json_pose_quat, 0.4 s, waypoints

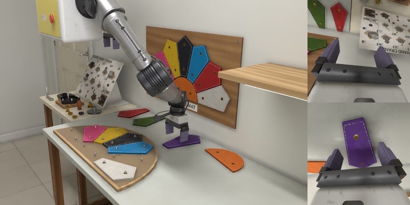R 332 -350 45, 0 0 -100, 4 100 0, 94. L 347 254 378, 0 0 -100, 0 100 0, 94. Base. Camera -551 -1387 639, 56 77 -31, 81 -59 0
{"right": {"position": [0.332, -0.350, 0.045], "rotation": [0.002, -0.019, -1.000, -0.001], "gripper": 0.094}, "left": {"position": [0.347, 0.254, 0.378], "rotation": [0.000, 0.000, 1.000, 0.000], "gripper": 0.094}, "base": [0.000, 0.000, 0.000]}

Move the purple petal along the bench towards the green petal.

{"right": {"position": [0.335, -0.352, 0.014], "rotation": [0.001, -0.023, -1.000, 0.000]}, "left": {"position": [0.346, 0.254, 0.378]}}
